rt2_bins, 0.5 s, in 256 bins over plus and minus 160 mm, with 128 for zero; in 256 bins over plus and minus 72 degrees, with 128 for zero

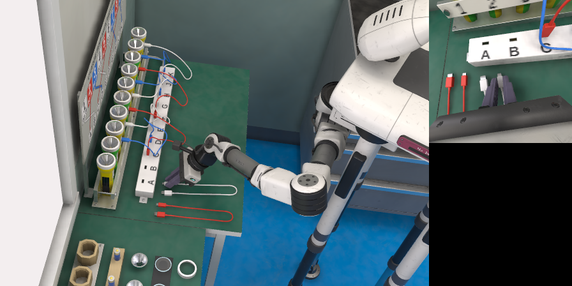R 597 324 796, 47 35 -81, 59 -81 0, 12. Base. Camera 24 1297 2285, 28 -60 -75, -84 -53 12

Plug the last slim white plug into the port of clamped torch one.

0 127 127 141 128 128 128 255 128 128 128
